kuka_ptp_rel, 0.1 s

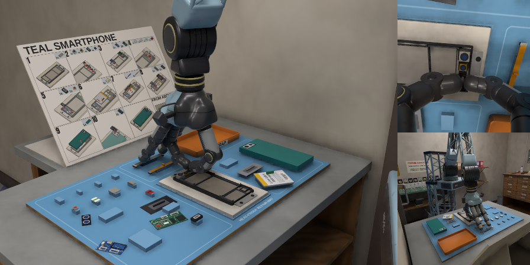R joints 32 36 -5 114 7 30 -23, 537 -353 894, 0 1 -100, 94 -34 0, 1, tips 0 -14 158, 30 113 167, 0 10 161, -30 113 167. Torso joints 527. Camera 226 430 1308, 33 -87 -37, -94 -35 0

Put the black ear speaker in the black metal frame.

PTP_REL {A1 0.04, A2 0.09, A3 0.02, A4 -0.04, A5 0.01, A6 -0.04, A7 -0.03}
GRIP(0.0)
